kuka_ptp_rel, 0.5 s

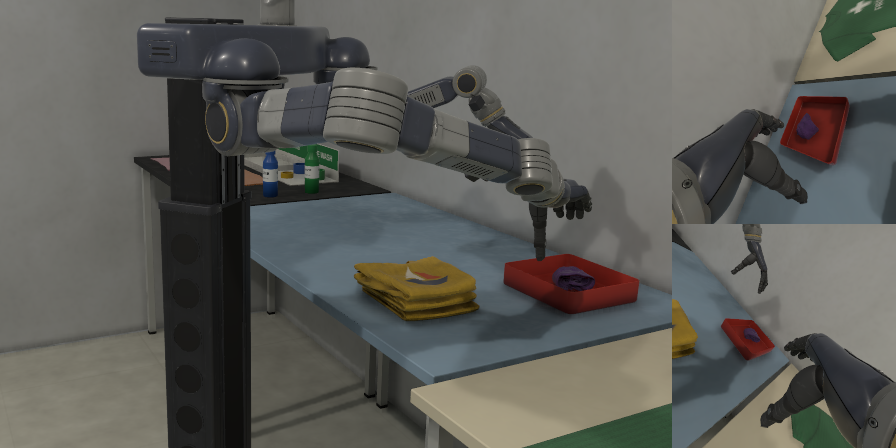R joints 29 97 -108 82 -19 28 107, 525 50 232, 9 41 -91, 19 89 42, 96, tips 15 -12 123, 21 106 124, 4 106 125, -13 107 121, -28 104 102. L joints 101 74 -71 108 75 -76 7, 396 458 242, 0 0 -100, -99 -10 0, 96, tips 15 13 123, 21 -104 125, 4 -106 126, -13 -107 121, -28 -104 102. Torso joints 600. Base. Camera 642 -1254 564, -35 90 -25, 93 37 2

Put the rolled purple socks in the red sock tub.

R: PTP_REL {A1 0.11, A2 0.06, A3 0.07, A4 -0.05, A5 0.02, A6 0.17, A7 -0.02}
L: PTP_REL {A1 1.32, A2 -0.38, A3 0.22, A4 0.94, A5 0.37, A6 -0.42, A7 -0.52}
